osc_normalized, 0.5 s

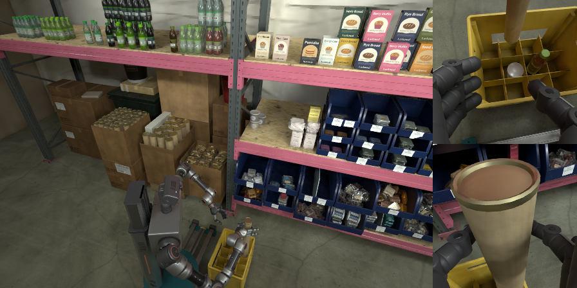R 619 123 594, 62 71 -32, 75 -66 0, 51, tips 0 -38 145, 23 89 140, 0 31 146, -23 84 143. L 442 299 471, 55 -43 -72, -62 -79 -1, 51, tips 0 35 145, 23 -34 147, 0 -34 147, -23 -33 146. Base. Camera 276 -1058 2171, 7 83 -55, 100 -9 0

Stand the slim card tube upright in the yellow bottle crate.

[-0.004, -0.005, -0.198, 0.000, 0.000, 0.000, 0.43, 0.000, 0.000, 0.000, 0.000, 0.000, 0.000, 0.000, 0.000, 0.000, 0.000, 0.000, 0.000, 0.000, 0.031, 0.030, 0.002, 0.001, 0.018, 0.17, 0.000, 0.000, 0.000, 0.000, 0.000, 0.000, 0.000, 0.000, 0.000, 0.000, 0.000, 0.000, 0.000, 0.000, 0.000]
